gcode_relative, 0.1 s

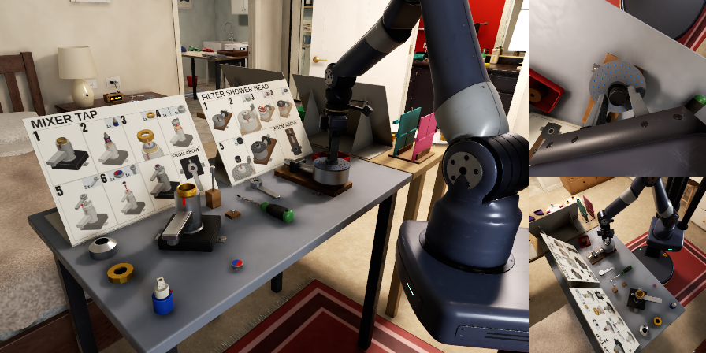R 293 -392 910, 1 0 -100, -6 100 0, 39. Base. Camera 384 623 1271, 10 -91 -40, -99 -11 1

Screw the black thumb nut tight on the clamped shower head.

G91 G1 X0.0 Y0.0 Z0.0 A0.1 B0.0 C12.3 S38.7
